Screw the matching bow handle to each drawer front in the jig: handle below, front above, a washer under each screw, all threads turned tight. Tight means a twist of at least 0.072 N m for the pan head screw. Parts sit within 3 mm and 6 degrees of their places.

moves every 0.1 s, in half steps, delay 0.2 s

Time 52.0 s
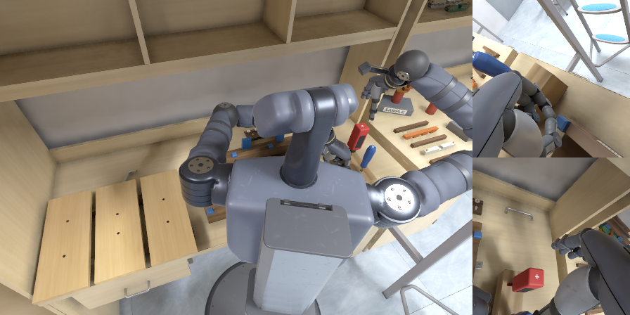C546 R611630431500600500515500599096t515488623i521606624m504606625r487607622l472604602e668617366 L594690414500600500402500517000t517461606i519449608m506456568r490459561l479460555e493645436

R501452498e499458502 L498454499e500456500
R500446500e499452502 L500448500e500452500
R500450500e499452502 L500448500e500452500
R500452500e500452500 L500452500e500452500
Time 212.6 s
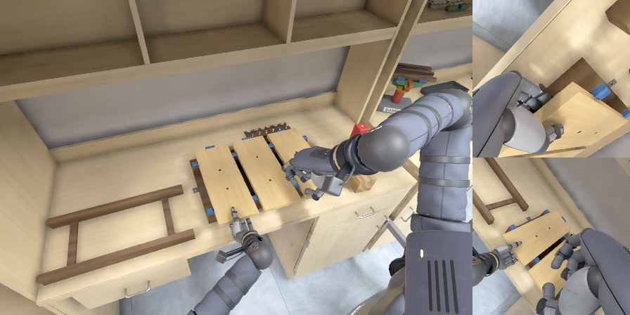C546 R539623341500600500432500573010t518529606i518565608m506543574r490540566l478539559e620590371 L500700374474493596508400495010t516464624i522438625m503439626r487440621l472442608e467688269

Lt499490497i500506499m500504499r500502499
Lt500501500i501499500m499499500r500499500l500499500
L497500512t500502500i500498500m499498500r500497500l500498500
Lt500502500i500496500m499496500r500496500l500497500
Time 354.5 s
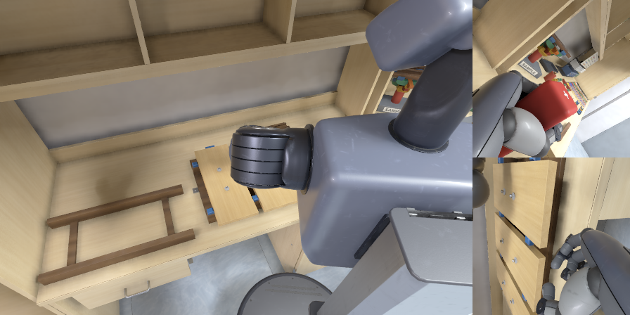C546 R570693372409488541522568570010t518529606i518565608m506543574r490540566l478539559e675650347 L629671440598500481481500402003t516462621i521442623m504446621r488444620l474429608e512639399

L498466499
L500446500
L500442500e479488508
L500436500e477488506
R500500500 L500422500e476492503
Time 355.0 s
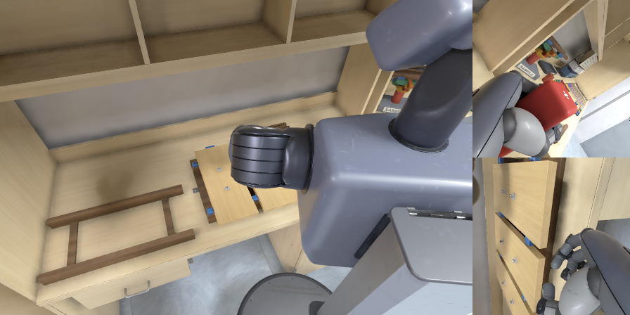C546 R570693372409488541522568570010t518529606i518565608m506543574r490540566l478539559e675650347 L629665440598500481481500402003t515462621i521442623m504446621r488443620l474429608e509639399

L482424497500498500500e463486506
L452438492502492501500
L419464491501486502500
L397486489499482502500
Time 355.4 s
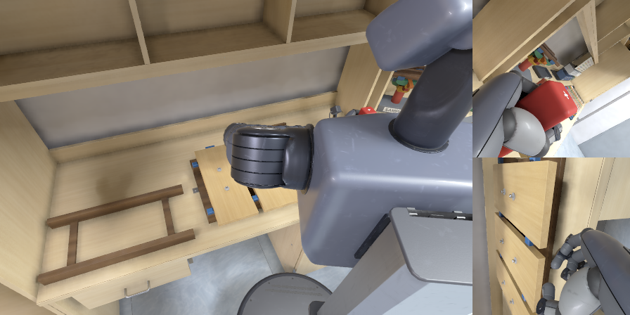C546 R570693372409488541522568570010t518529606i518565608m506543574r490540566l478539559e675650347 L628651440598500482482499402003t515462621i521442623m504446621r488443620l474429608e503637400

L385496487500480500500
L384500485500478500500
L384500485500478500500t501479492i499512496r500501500l500504500e407486456
L386500485500480500500e410482451
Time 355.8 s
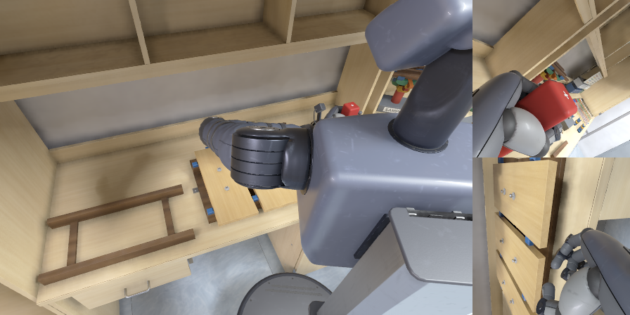C546 R570693372409488540522568570010t518529606i518565608m506543574r490540566l478539559e675650347 L604646438600501496496500400003t515462621i521442623m504446621r488443620l474429608e479631396

L384502485500480500500e414482446
L383502487500480500500e417480441
L383502487500478500500l501505500e422474438
L383498487500478500500e427466435
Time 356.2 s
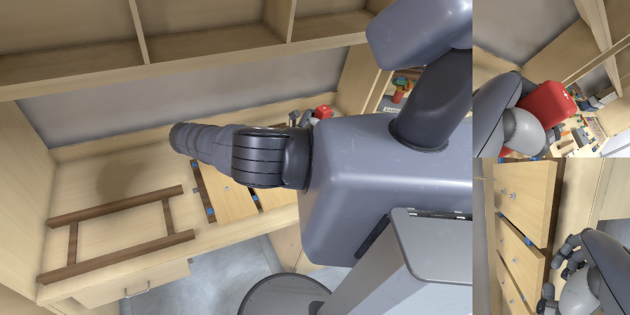C546 R570693372409488540522568570010t518529606i518565608m506543574r490540566l478539559e675651347 L580646435599501512512499401003t515462621i521442623m504446621r488443620l473429608e460627385

L386500485500478500500e432464432
L386500485500480500500e439460432
L384500485500480500500e447456432
L383500487500478500500e452450436
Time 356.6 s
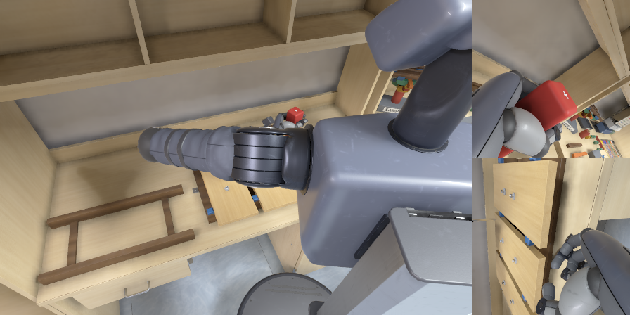C546 R570693372409488541522568570010t518529606i518565608m506543574r490540566l478539559e675650347 L555646433596501528528499404003t515462621i521442623m504446621r488443620l473429609e445619371

L385500487500478500500
L387500486500480500500
L387500486500480500500
L386500485500478500500
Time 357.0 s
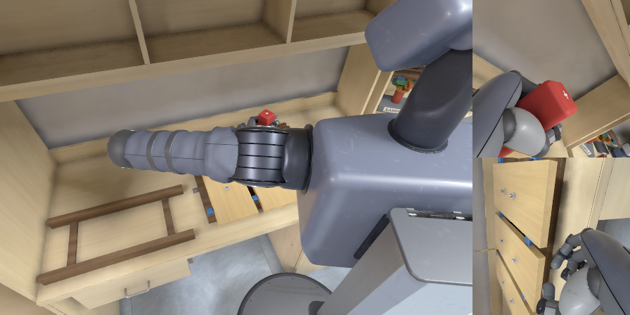C546 R570693372409488541522568570010t518529606i518565608m506543574r490540566l478539559e675650347 L530647431590501543543499410003t515462621i521442623m504446621r488443620l473429609e436608357

L387500488500478500500
L391500489500480500500
L409506490499482502500
L438514492499488502500
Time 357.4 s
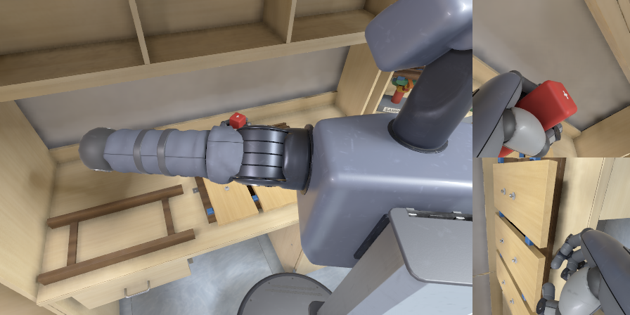C546 R570693372409488541522568570010t518529606i518565608m506543574r490540566l478539559e675650347 L509647429584501555555498416003t515462621i521442623m504446621r488443620l473429609e432599348

L466516496500494500500
L488508499500496500500
hold
hold
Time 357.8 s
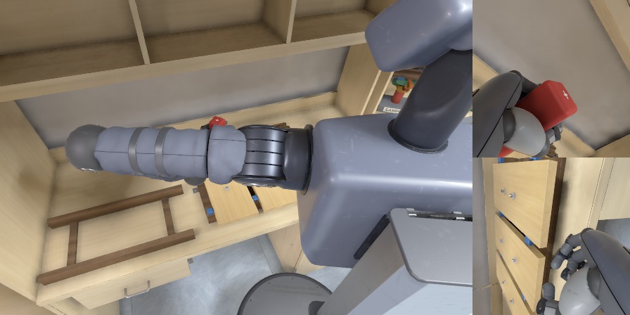C546 R570693372409488541522568570010t518529606i518565608m506543574r490540566l478539559e675650347 L493649427578501562562499422003t515462621i521442623m504446621r488443620l473429609e431594344

hold
L500498500
L500500500
L499508502
L499516502
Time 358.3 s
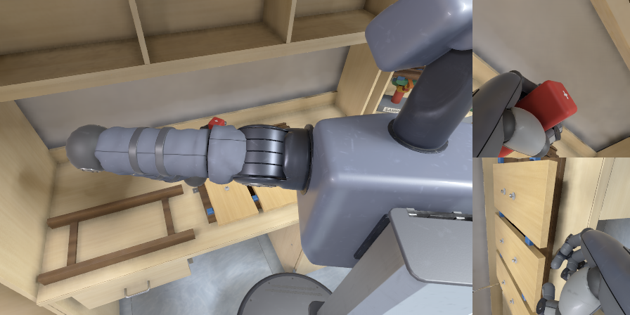C546 R570693372409488541522568570010t518529606i518565608m506543574r490540566l478539559e675650347 L494649427578501563563499422003t515462621i521442623m504446621r488443620l473429609e431594344

L500518500
L500514500
L500510500
L501510498
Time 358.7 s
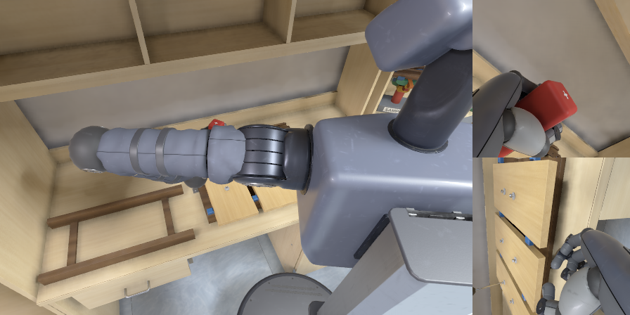C546 R570693372409488541522568570010t518529606i518565608m506543574r490540566l478539559e675650347 L493652428578501563563499422003t515462621i521442623m504446621r488443620l473429609e431596346

L501514498
L500516500
L498516499
L498518499
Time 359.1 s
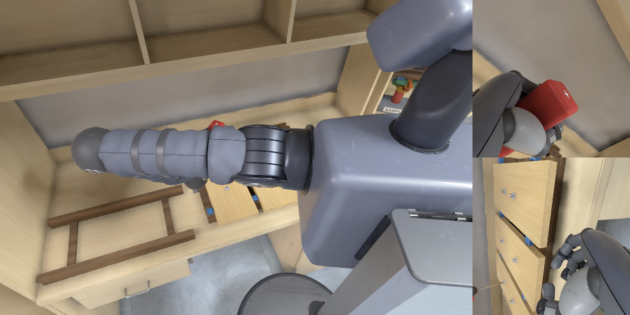C546 R570693371409488541522568570010t518529606i518565608m506543574r490540566l478539559e675650347 L494653428578501563563500422003t517462621i521442623m504446621r488443620l473429609e432597346

hold
hold
L498518499t502474487i499515495r500502500l499502500
hold
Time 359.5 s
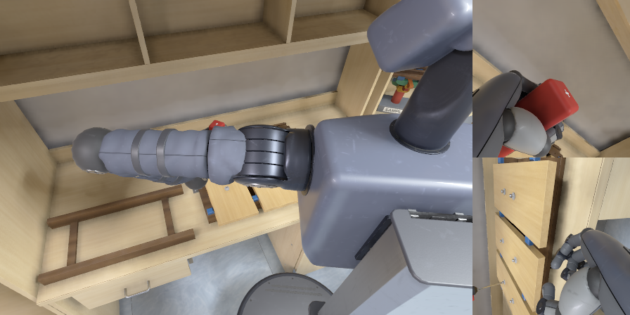C546 R570693371409488541522568570010t518529606i518565608m506543574r490540566l478539559e675650347 L494654428578502563563500422003t518462621i521441623m504446621r488443620l474430609e432598346

L499520498
Lt500475488r500499500
hold
hold
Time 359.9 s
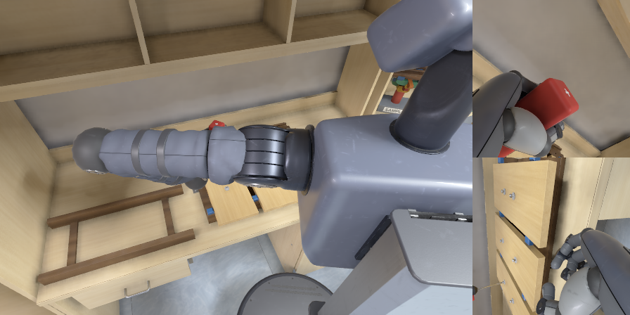C546 R570693371409488541522568570010t518529606i518565608m506543574r490540566l478539559e675650347 L494654428578502563563500422002t519461620i522441623m504446621r488444621l474429609e432598347

Lr500503499
hold
L496516499
Lt500475487r500501500
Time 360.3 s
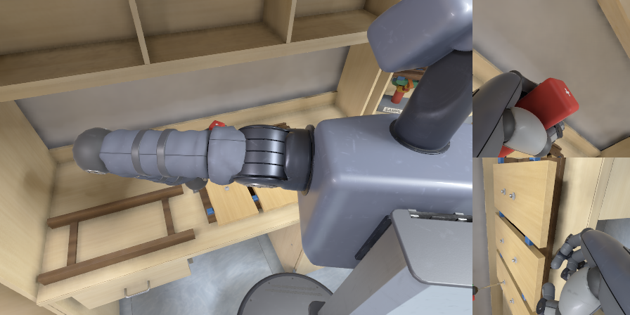C546 R570693371409488541522568570010t518529606i518565608m506543574r490540566l478539559e675650347 L494654428578502563563500422002t519461620i522441623m504446621r488443621l474429609e432598347

hold
hold
hold
hold
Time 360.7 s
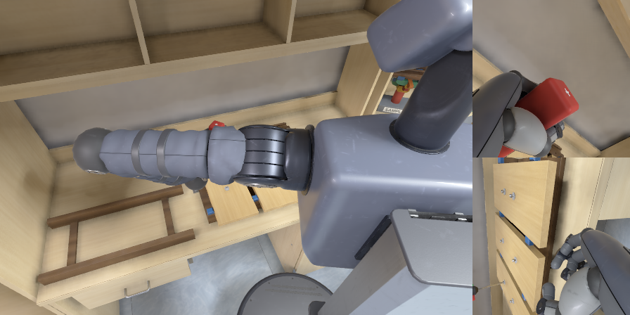C546 R570693371409488541522568570010t518529606i518565608m506543574r490540566l478539559e675650347 L494654428578502563563500422002t519461620i522441623m504446621r488443621l474429609e432598347

L499514498
hold
hold
hold
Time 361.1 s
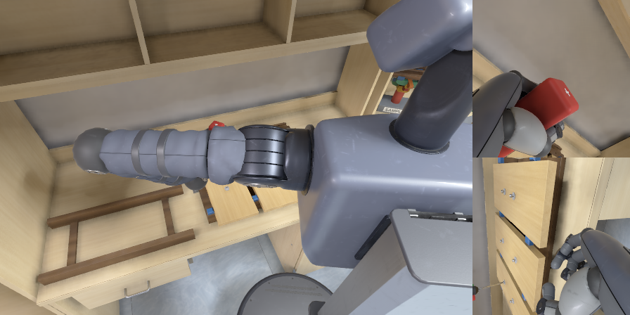C546 R570693371409488541522568570010t518529606i518565608m506543574r490540566l478539559e675650347 L494655428578502563563500422002t519461620i522441623m504446621r488443621l474429609e432598347

hold
hold
hold
hold
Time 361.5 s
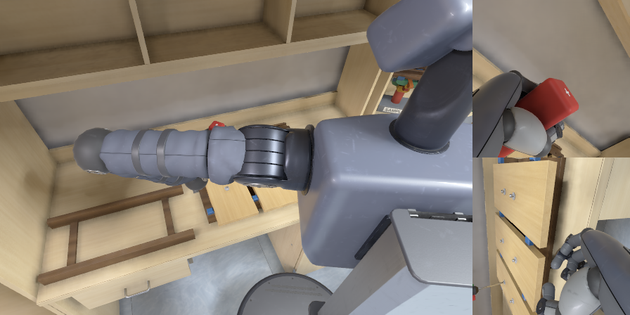C546 R570693371409488541522568570010t518529606i518565608m506543574r490540566l478539559e675650347 L494655428578502563563500422002t519461620i522441623m504446621r488443621l474429609e432598347

hold
Lt500477489r500499500
L497510497
L497504497499502498500
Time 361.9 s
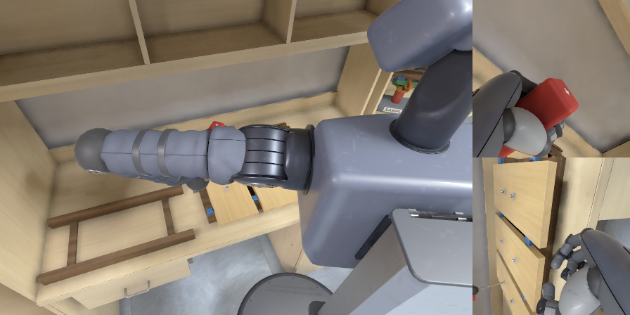C546 R570693371409488541522568570010t518529606i518565608m506543574r490540566l478539559e675650347 L494655428576502564564500424001t520460619i522442623m504446621r488444621l473429609e432599347

L497496497499500498500r500502499
L496492499499498498500
L496490499500494500500
L498486499500492500500
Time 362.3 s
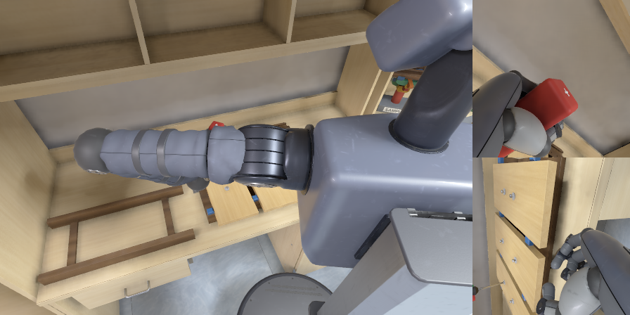C546 R570693372409488541522568570010t518529606i518565608m506543574r490540566l478539559e675650347 L493654428575502566566499425001t519460619i522442623m504446621r488443620l473428609e432598347

L500482500500492500500l502504500
L501472496
L503464488499500502500
L516472461500506500500
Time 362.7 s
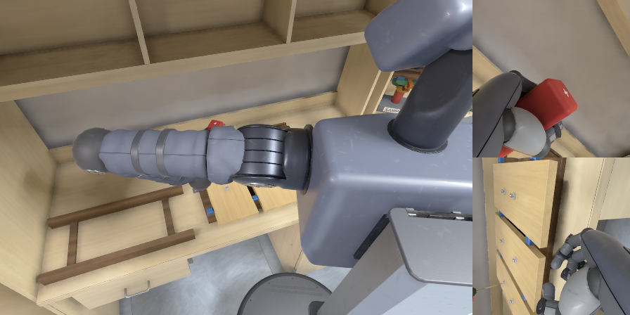C546 R570693372409488541522568570010t518529606i518565608m506543574r490540566l478539559e675650347 L493652428571501570570499429001t518460619i521442623m504446621r488444620l473428609e432597346

L527486429500510500500
L532496411502512501500
L531500413502512501500
L525508434502510501500
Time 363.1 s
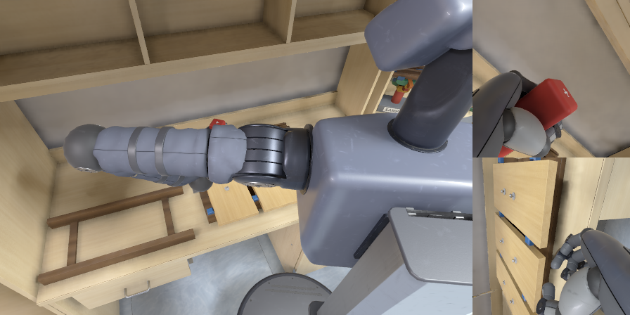C546 R570693372409488541522568570010t518529606i518565608m506543574r490540566l478539559e675650347 L496647418574501567567499426001t518460619i522442623m504446621r488444620l473429609e431592342

L516516459
L508514479500504500500
hold
hold
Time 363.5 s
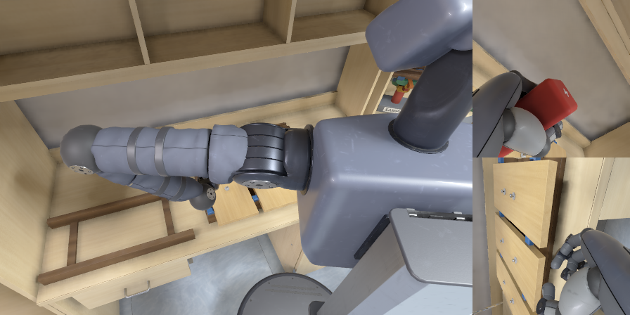C546 R570693372409488541522568570010t518529606i518565608m506543574r490540566l478539559e675650347 L501649405578501563563500422001t518460619i522442623m504446621r488444620l473429609e431593342

Lt503477490l502503500
L501502498
L501510498
L501518496499498502500
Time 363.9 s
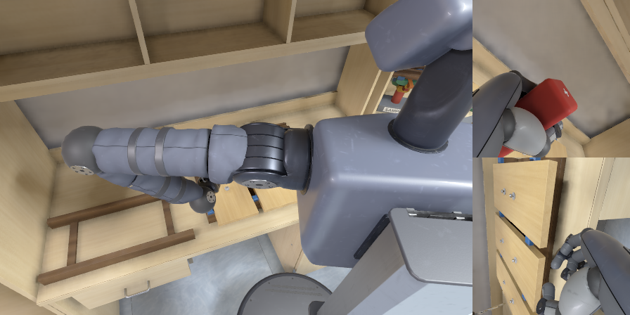C546 R570693372409488541522568570010t518529606i518565608m506543574r490540566l478539559e675650347 L501649405578500562562500422001t518460620i522442623m504446621r488444620l473428609e431593342

L501520496
L501516498
L501512498
L501510498
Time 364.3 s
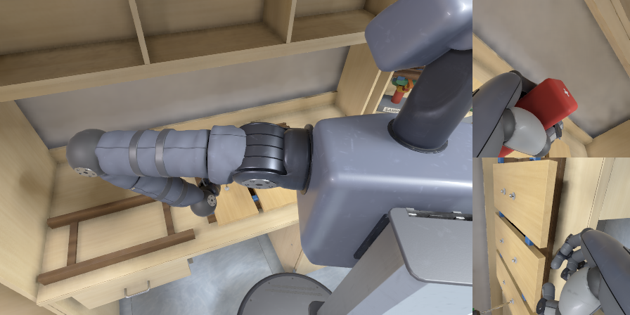C546 R570693372409488541522568570010t518529606i518565608m506543574r490540566l478539559e675650347 L501653405578501563563500422001t519460620i522442623m504446621r488444620l473428609e431596343

L499514498r500500501l501502500
L498518499
hold
L498516499t499477488r500499500l499501500
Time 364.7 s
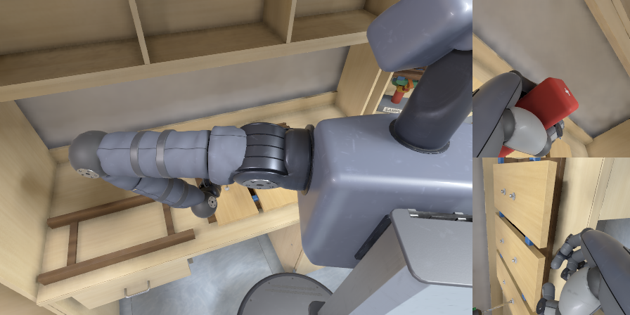C546 R570693371409488541522568570010t518529606i518565608m506543574r490540566l478539559e675650347 L501654404578501563563501422001t520460620i522442623m504446621r488443621l474428609e431597344

L498518499499500498500
hold
L496518499r500501499l499502500
hold
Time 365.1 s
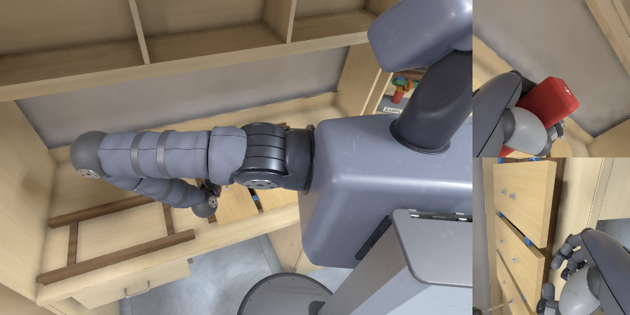C546 R570693371409488541522568570010t518529606i518565608m506543574r490540566l478539559e675650347 L502654405578501563563502422000t521459619i522442623m504446621r488442621l473428609e431598344

L494520498r500502499
hold
hold
hold
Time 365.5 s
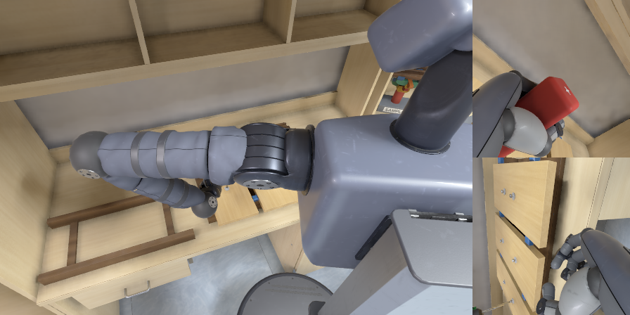C546 R570693371409488541522568570010t518529606i518565608m506543574r490540566l478539559e675650347 L502654405578502563563502422000t521459619i522442623m504446621r488444620l473428609e431598344

hold
hold
hold
hold
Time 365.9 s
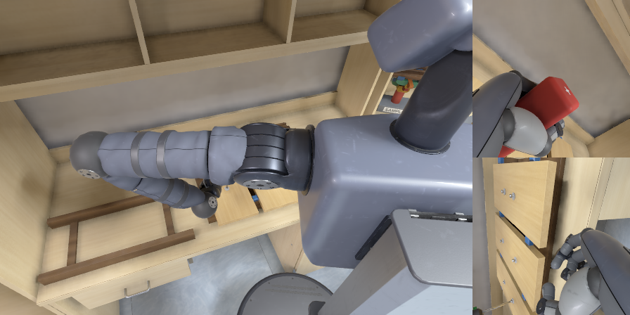C546 R570693371409488541522568570010t518529606i518565608m506543574r490540566l478539559e675650347 L502654405578502563563502422000t521459619i522442623m504446621r488444620l473428609e431598344

hold
hold
hold
hold
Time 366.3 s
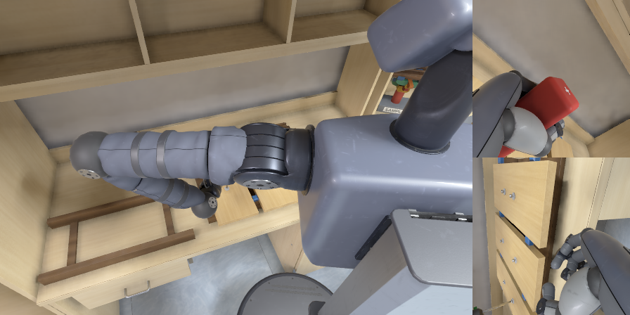C546 R570693371409488541522568570010t518529606i518565608m506543574r490540566l478539559e675650347 L502655404578502563563502422000t521459619i522442623m504446621r488444620l473428609e431598344

hold
hold
hold
hold
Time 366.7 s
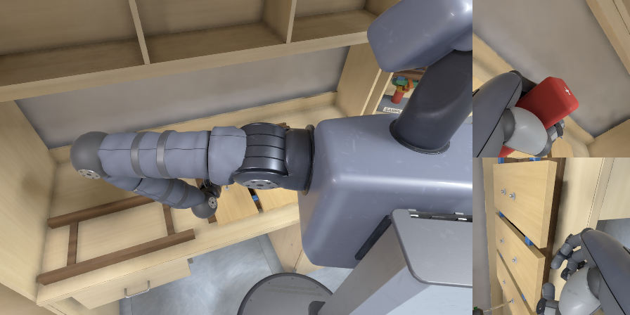C546 R570693371409488541522568570010t518529606i518565608m506543574r490540566l478539559e675650347 L501655404578501563563502422000t521459619i522442623m504446621r488444620l473428609e431598344

hold
hold
hold
hold
